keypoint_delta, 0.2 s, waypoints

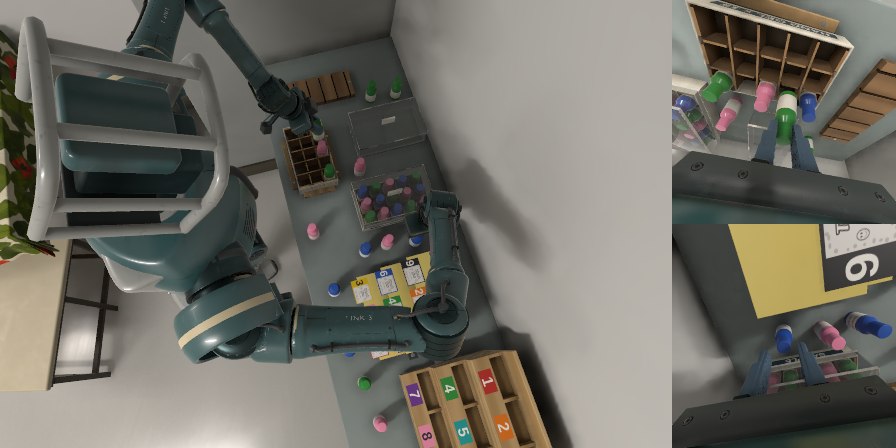R 215 1063 286, 0 100 0, -96 0 -27, 37. L -55 1047 581, 43 90 12, -27 0 96, 19. Base. Camera 1973, 0 96 28, 100 0 0

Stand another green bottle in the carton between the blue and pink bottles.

R502510500 L501514501503502480493502516 B500500500
